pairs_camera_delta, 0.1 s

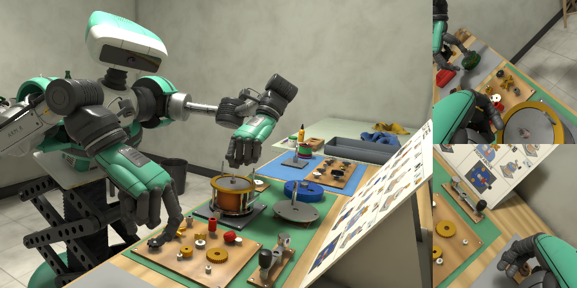R -104 130 482, -5 97 25, 96 12 -26, 38, tips 15 20 125, 24 74 125, 6 73 125, -10 40 66, -22 39 59. L 63 60 768, -8 97 24, 69 -12 72, 13, tips 18 -27 106, 17 -67 108, 6 -43 74, -10 -40 66, -22 -39 59. Base. Camera 356, 5 -97 -25

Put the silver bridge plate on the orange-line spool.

R: position x=+0 y=+1 z=+0 grip=+1 thumb thumb_x=+0 thumb_y=+0 thumb_z=+0 index index_x=+0 index_y=+0 index_z=+0 middle middle_x=+0 middle_y=+0 middle_z=+0 ring ring_x=+0 ring_y=+0 ring_z=-1 little little_x=+0 little_y=+0 little_z=+0 | L: position x=+52 y=-8 z=+2 rotation rx=+1.0 ry=-7.8 rz=-2.6 grip=-1 thumb thumb_x=+0 thumb_y=+0 thumb_z=+0 index index_x=+0 index_y=+1 index_z=+0 middle middle_x=+0 middle_y=+0 middle_z=+0 ring ring_x=+0 ring_y=+0 ring_z=+0 little little_x=+0 little_y=+0 little_z=+0 | base forward=+0 left=+0 turn_left=+0.0
